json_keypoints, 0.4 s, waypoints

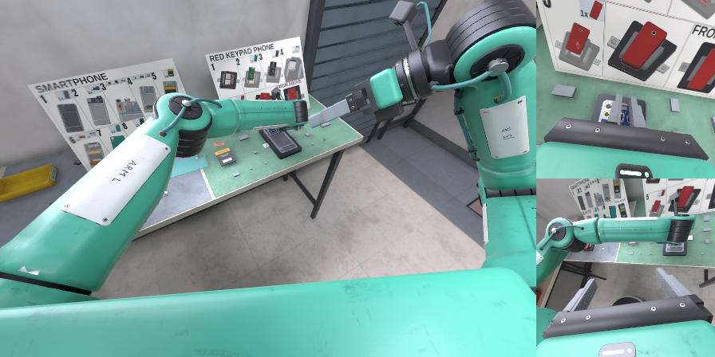R 454 -154 1164, 35 66 -67, 67 -67 -31, 110. L 814 -75 890, 69 31 -65, 41 -91 0, 13. Base. Camera 131 -8 1388, 61 -4 -79, -7 -100 0
{"right": {"points": [411.4, -232.9, 1243.9, 409.9, -110.5, 1183.6, 497.3, -198.1, 1143.7]}, "left": {"points": [730.5, -112.6, 967.6, 820.5, -90.5, 889.6, 806.7, -60.2, 889.4]}, "base": [0.0, 0.0, 0.000]}

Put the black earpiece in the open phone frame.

{"right": {"points": [411.2, -232.9, 1243.9, 409.8, -110.6, 1183.5, 497.2, -198.2, 1143.8]}, "left": {"points": [730.0, -110.6, 967.3, 819.5, -87.3, 889.3, 806.8, -59.4, 889.1]}}
